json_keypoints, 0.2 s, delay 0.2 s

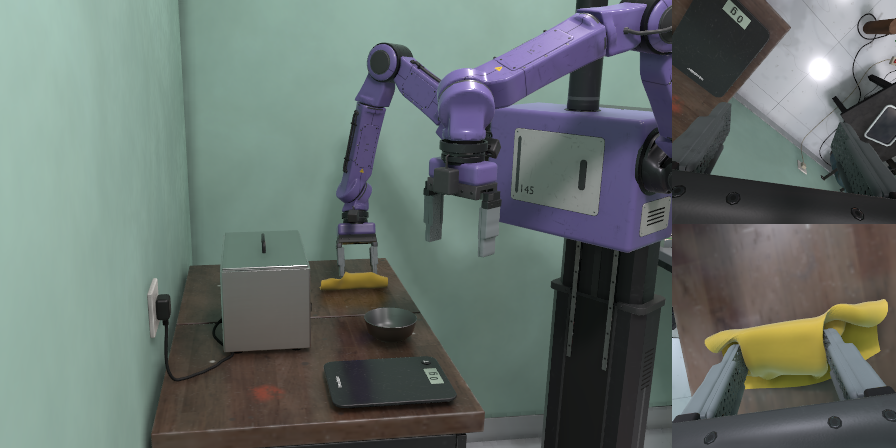R 199 -500 43, 22 33 -92, 83 -55 0, 72. L 524 100 322, 0 0 -100, 0 100 0, 94. Base. Camera 1327 778 622, -62 -74 -26, -77 64 0
{"right": {"points": [172.9, -539.4, 153.2, 160.5, -474.2, 43.2, 237.3, -524.8, 43.0]}, "left": {"points": [524.4, 100.2, 441.7, 524.3, 157.2, 321.8, 524.3, 43.2, 321.7]}, "base": [0.0, 0.0, 0.000]}

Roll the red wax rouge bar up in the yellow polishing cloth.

{"right": {"points": [137.3, -595.3, 98.0, 153.9, -488.8, 29.1, 228.0, -537.4, 28.7]}, "left": {"points": [524.7, 100.7, 441.3, 524.6, 157.7, 321.3, 524.6, 43.7, 321.3]}}
